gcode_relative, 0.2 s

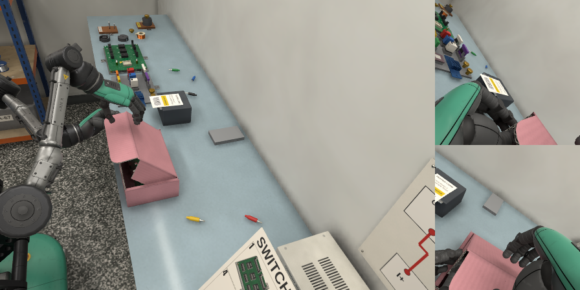R 535 20 204, 4 4 -100, 100 -4 4, 47, tips 15 16 124, 21 77 125, 4 78 125, -13 78 122, -28 80 109. L 548 89 132, 94 -32 -8, -33 -94 -5, 0, tips 15 -37 124, 20 -52 126, 5 -51 125, -12 -50 121, -28 -48 108. Base. Camera 475 -693 742, 34 66 -67, 92 -37 11

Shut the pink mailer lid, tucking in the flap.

T1 G91 G1 X1.3 Y8.5 Z-18.5 A-1.8 B1.3 C1.5 S46.6
